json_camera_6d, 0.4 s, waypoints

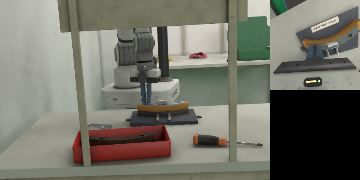R 45 39 1410, 5 98 21, 94 2 -34, 9. Camera 1255, -6 -98 -21
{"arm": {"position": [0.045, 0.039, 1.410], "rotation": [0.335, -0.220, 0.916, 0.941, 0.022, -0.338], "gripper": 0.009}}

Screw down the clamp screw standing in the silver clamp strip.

{"arm": {"position": [0.045, 0.039, 1.408], "rotation": [0.976, -0.096, 0.195, 0.210, 0.195, -0.958], "gripper": 0.000}}
